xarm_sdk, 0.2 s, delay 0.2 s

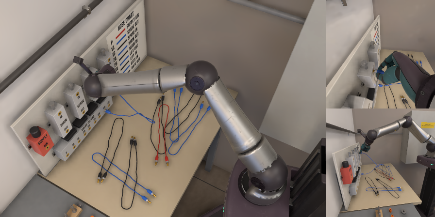R 722 -260 311, 55 -24 -80, -39 -92 0, 1, tips 15 36 124, 16 58 125, 7 45 63, -10 43 56, -22 42 51. Base. Camera 245 507 1280, 16 -57 -80, -96 -27 0
arm.set_servo_cartesian([722.4, -259.7, 310.7, 179.7, -37.1, -23.0])
arm.set_gripper_position(9)
arm.move_thumb(14.9, 35.6, 123.9)
arm.move_index(15.7, 58.4, 125.1)
arm.move_middle(6.6, 44.9, 62.7)
arm.move_ring(-10.2, 43.4, 55.9)
arm.move_little(-21.9, 42.0, 51.0)
base.move(0.0, 0.0, 0.0)

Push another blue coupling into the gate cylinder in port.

arm.set_servo_cartesian([724.9, -260.3, 310.8, 179.8, -37.3, -23.0])
arm.set_gripper_position(0)
arm.move_thumb(19.7, 52.7, 117.9)
arm.move_index(18.8, 39.6, 117.2)
arm.move_middle(6.6, 44.9, 62.6)
arm.move_ring(-10.3, 43.6, 55.4)
arm.move_little(-21.4, 41.4, 51.9)
base.move(0.2, -0.1, 0.0)
